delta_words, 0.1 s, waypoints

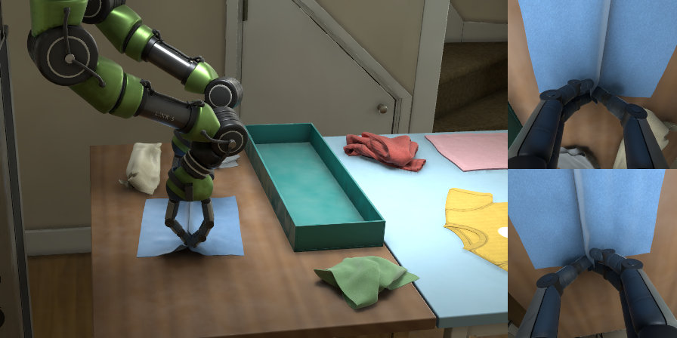R -97 753 1400, 4 100 0, 100 -4 5, 0, tips 0 -9 145, 12 4 146, -12 4 146. L -109 753 1629, 3 100 0, -100 3 -5, 0, tips 0 8 145, 12 -7 146, -12 -6 146. Base. Camera 788, 1 39 92, 100 -4 0

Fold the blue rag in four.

R right 2 up 36 tipright 2t500513494i500491495m500490496 L up 34 away 1 tipright 2t500487494i500511495m500510496 B500500500
